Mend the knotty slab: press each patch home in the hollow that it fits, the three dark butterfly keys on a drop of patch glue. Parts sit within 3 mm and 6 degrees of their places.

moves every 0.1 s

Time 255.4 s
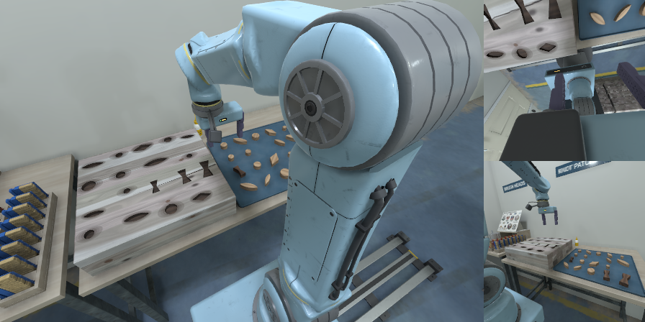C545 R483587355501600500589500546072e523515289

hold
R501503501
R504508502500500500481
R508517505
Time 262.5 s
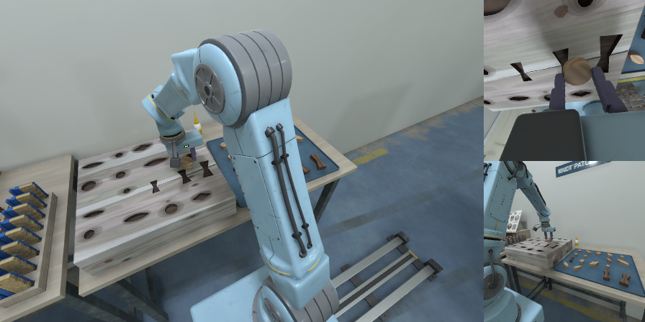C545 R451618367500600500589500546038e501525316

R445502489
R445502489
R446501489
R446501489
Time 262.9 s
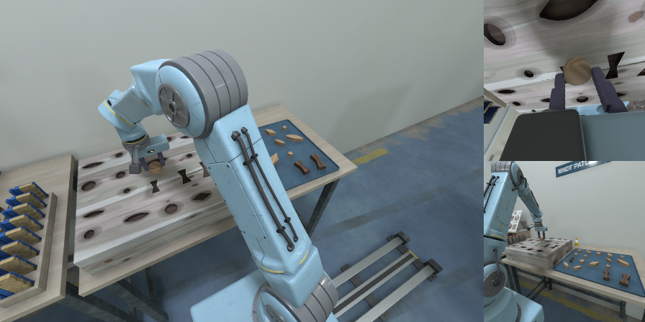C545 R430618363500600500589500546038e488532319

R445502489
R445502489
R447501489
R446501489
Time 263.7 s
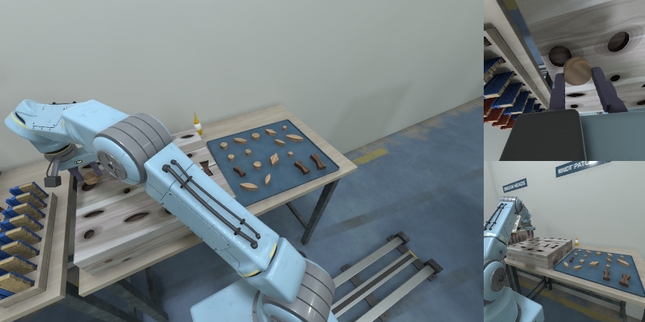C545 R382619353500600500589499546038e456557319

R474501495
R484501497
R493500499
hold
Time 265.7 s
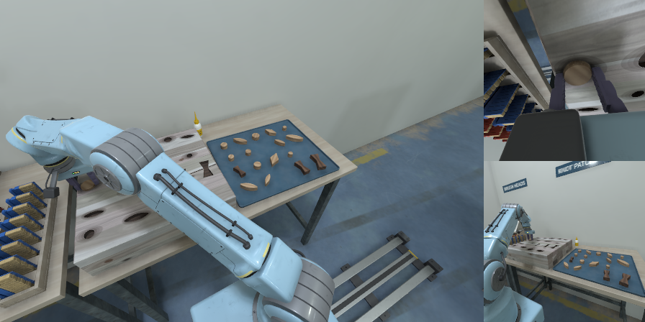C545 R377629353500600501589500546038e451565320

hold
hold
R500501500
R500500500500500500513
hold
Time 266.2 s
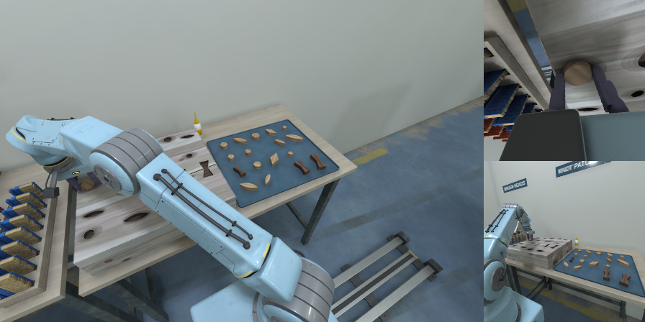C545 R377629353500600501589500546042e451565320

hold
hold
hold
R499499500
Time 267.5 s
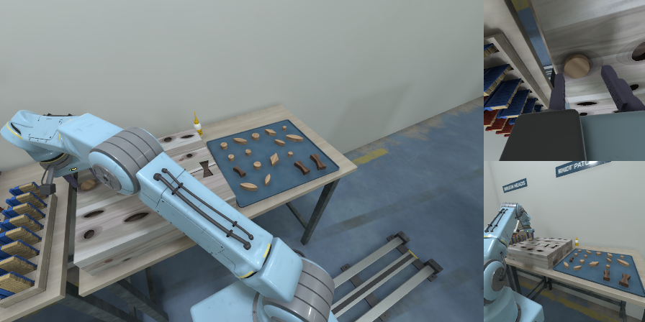C545 R378624354500600501589500546051e452563320

R534488517
R543493521e533469512
R548497524
R549499524
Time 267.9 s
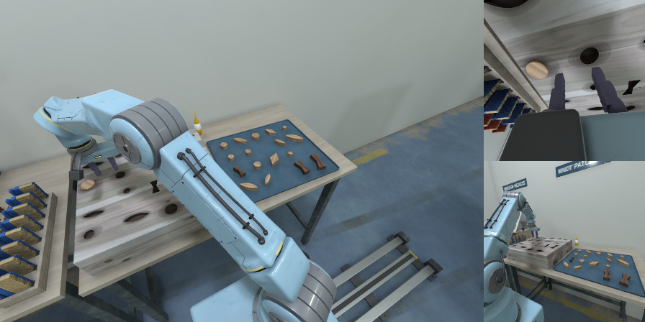C545 R393621361499600501589500546038e465551324

R549499523
R548500524
R549500525
R549500524
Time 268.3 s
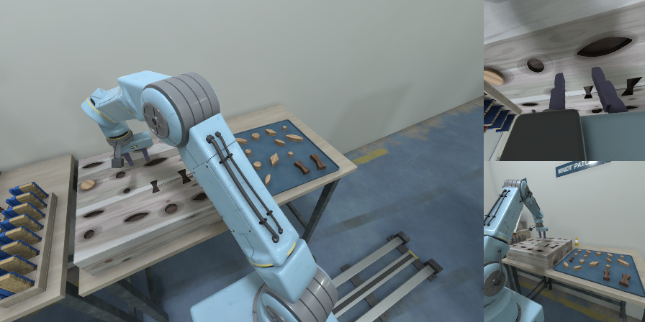C545 R414621371499600501589500546038e479542327

R548500524
R548500524
R548499524
R548500523
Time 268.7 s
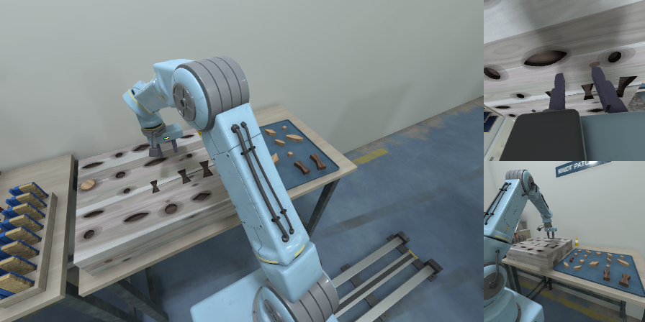C545 R437621383499600501589500546038e490537330

R549500524
R548500523
R549500524
R548501524
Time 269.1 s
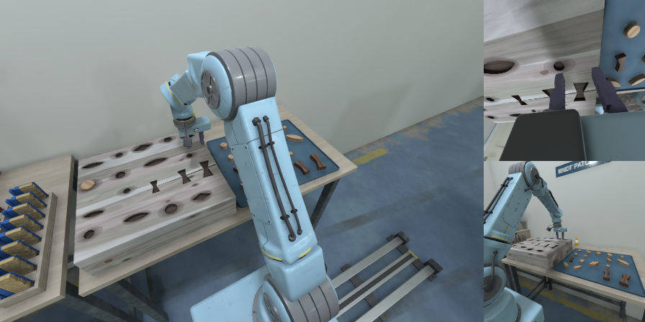C545 R459621393499600500589501546038e501534333

R548505524500500499500
R546511522
R541523520
R534534517
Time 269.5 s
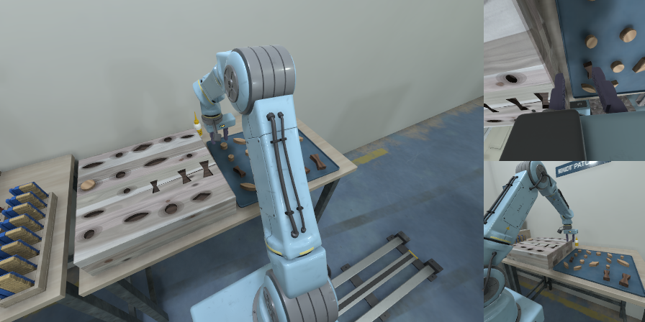C545 R478626403500600500589500546038e508536338

R523536512
R515532507
R508523504
R505514502
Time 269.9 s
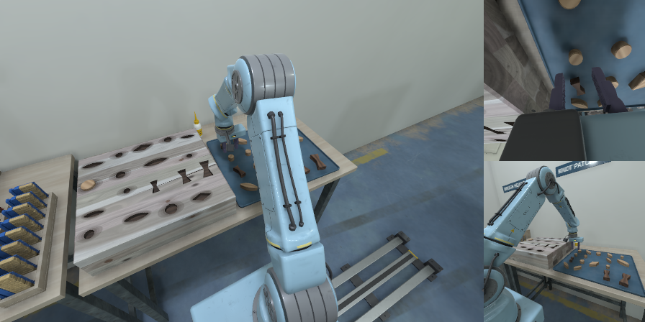C545 R486640407500600500589500546038e510541345

R502507501
hold
hold
hold
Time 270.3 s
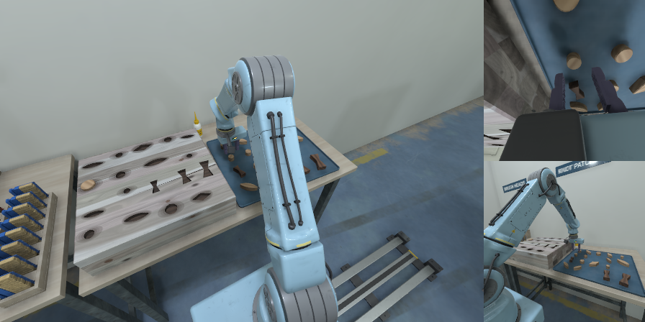C545 R486641407500600500589500546038e510542346

R501506500
R501514500
R501517500
R500515500
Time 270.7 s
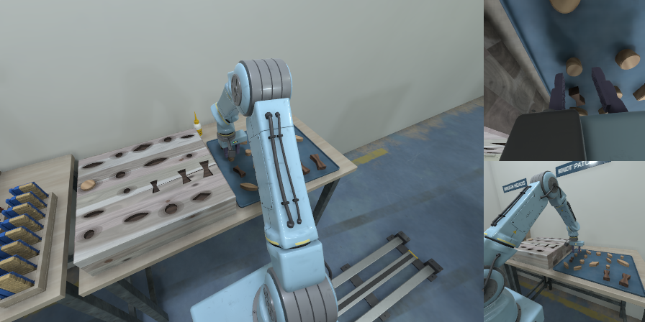C545 R487646407500600500589500546038e510544348

R500511500
R501507500
R502503500
R502501501
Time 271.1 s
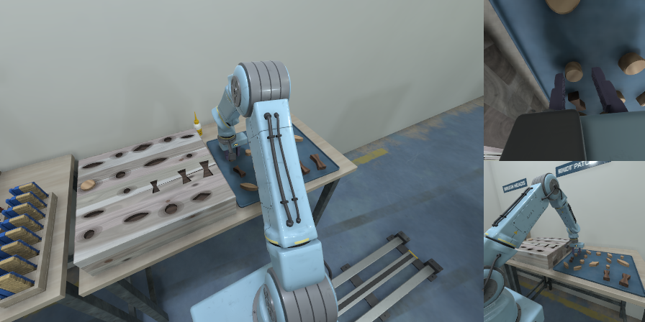C545 R487649407500600500589500546038e510545350

R501500501
hold
R501500500500500500462
hold
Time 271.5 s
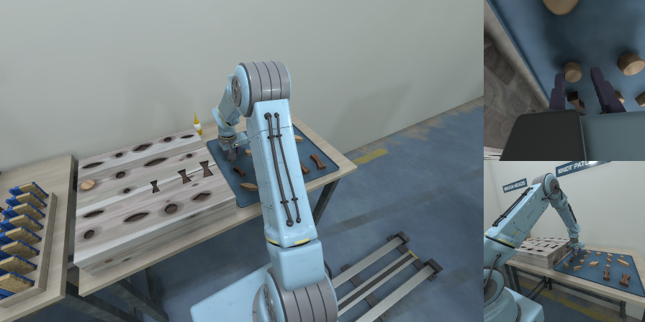C545 R488650407500600500589500546032e510545350

R500500500
hold
hold
hold
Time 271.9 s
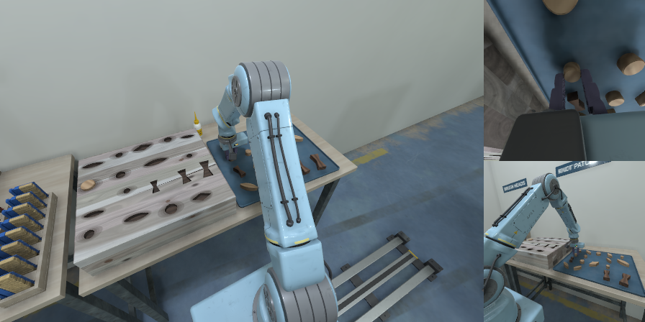C545 R487649407500600500589500546023e510545350

hold
hold
R500493500
R500485500
R499473499
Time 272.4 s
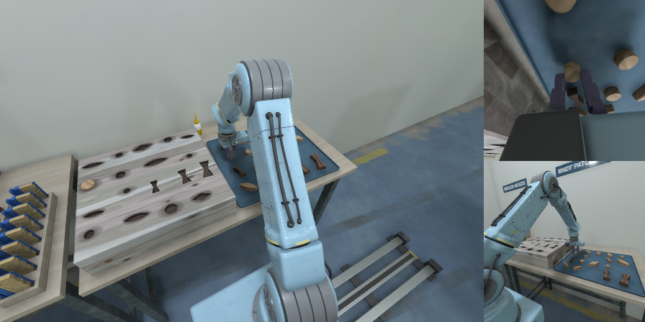C545 R487645407500600500589500546023e510544348

R498462498
R496453495
R492450491
R484455484
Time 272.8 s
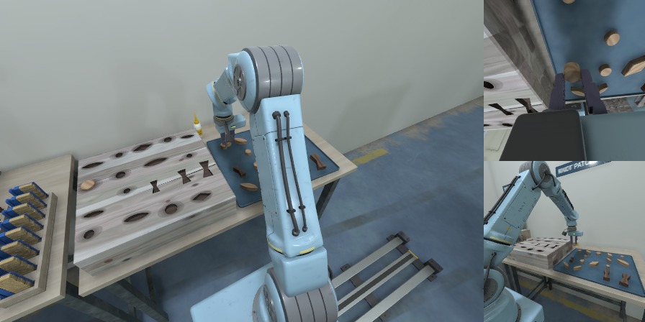C545 R485625404500600501589500546023e511536339

R477466476499500500500
R469478468
R464490463
R461498461
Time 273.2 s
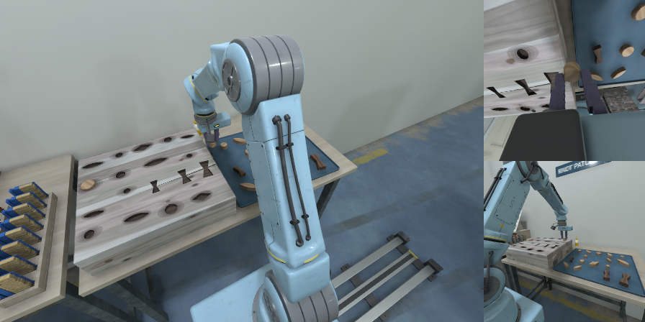C545 R473617392500600500589500546023e508529329

R462500460
R463501461
R463501461
R463502460
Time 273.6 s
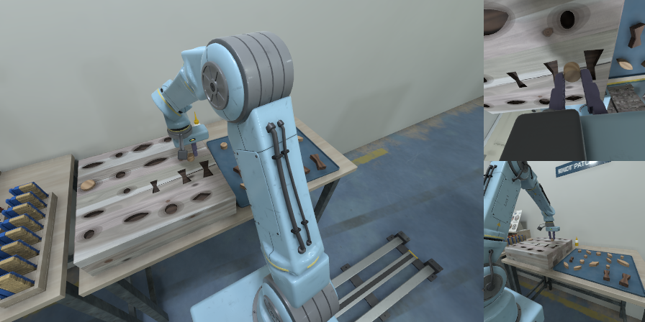C545 R455618373500600500589500546023e502527320

R462501460
R463501461
R463501461e487501491
R461501460
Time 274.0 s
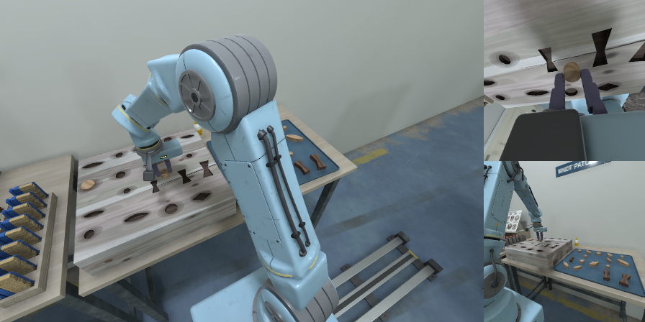C545 R439618355500600500589500546023e496526315

R462501461
R462501460
R463501460
R463501461
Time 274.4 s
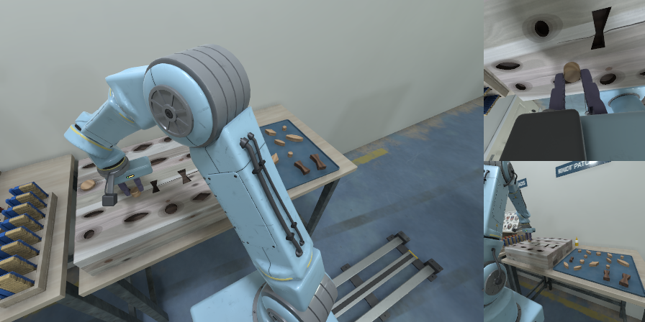C545 R422618338500600500589500546023e488528310

R462501460
R463501461
R464502461
R469501467
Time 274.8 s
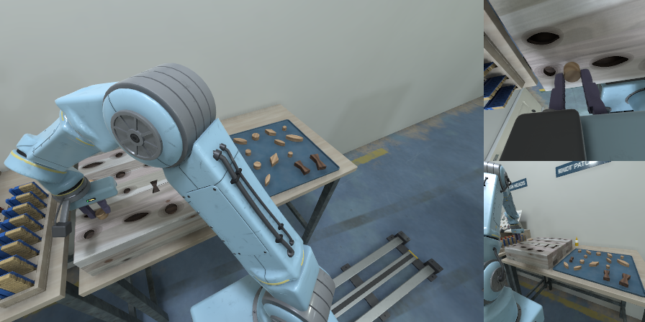C545 R407619321501600500589499546023e479531305

R474501473
R482501481
R490501488
R495499495
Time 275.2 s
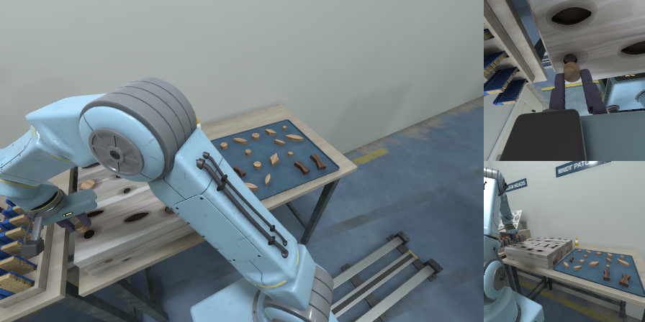C545 R400619314500600500589500546023e473534302

R498500499499500500500
hold
hold
R502507500507500504500
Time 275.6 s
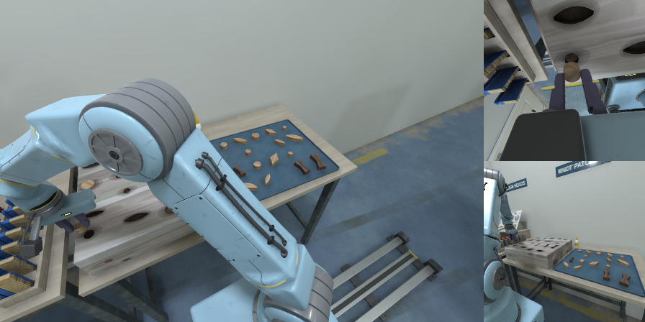C545 R400619314499600501589500546023e472534302

R503514500513500507500
R502513499511500506500
R500510500507500503500
R500507500
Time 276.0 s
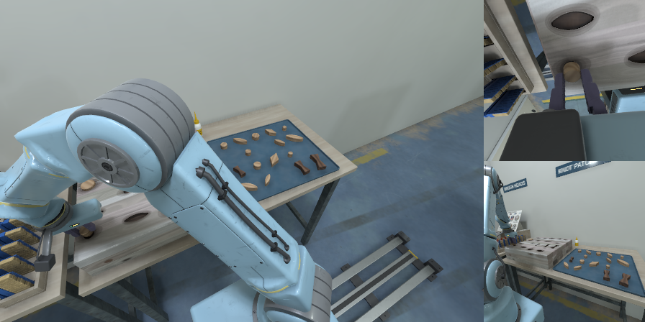C545 R400625314492599515589500546023e473532297

R500505499
R501503499499500500500
R501502498498500499500
R500502500493500496500
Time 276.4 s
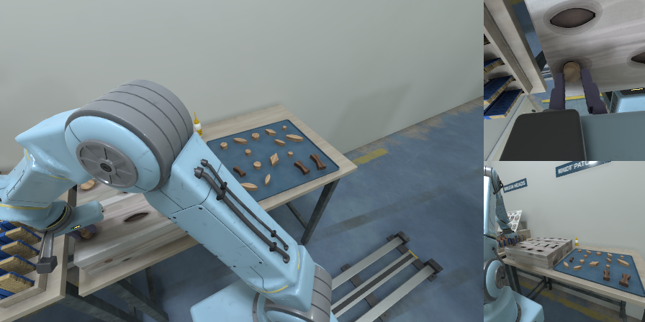C545 R400626313493599513589500546023e473533297

R500505501488500494500
R500508502490500495500
R500510501495500498500
R500507500
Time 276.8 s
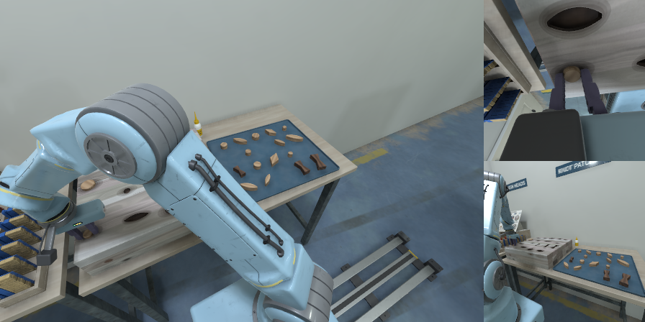C545 R400629314499600501589500546023e470536303

hold
hold
R501502500
R501500500500500499513
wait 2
